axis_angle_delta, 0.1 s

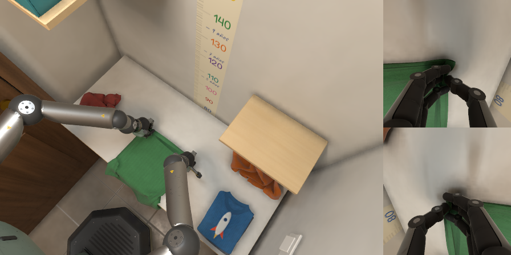R 690 -127 32, 37 0 -93, -93 0 -37, 0, tips 0 -4 142, 23 1 144, 0 13 148, -23 1 144. L 691 134 30, 37 -1 -93, 93 0 37, 0, tips 0 4 142, 23 -2 144, 0 -14 148, -23 0 143. Base. Camera 478 -290 1176, 28 21 -94, 62 -78 1

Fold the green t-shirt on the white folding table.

right position: -0.1 -0.1 0.1; rotation: 0.28 -0.90 -0.33 0.1; thumb: 0.0 0.6 -0.3; middle: 0.0 -1.1 -0.5; ring: 0.0 -0.1 0.0
left position: -0.1 0.0 0.1; rotation: 0.58 -0.81 0.04 0.1; gripper: 0.0; thumb: 0.0 -0.6 -0.3; index: 0.0 0.0 0.0; middle: 0.0 1.2 -0.5; ring: 0.0 -0.1 0.1
base: 4.1 0.0 -0.1
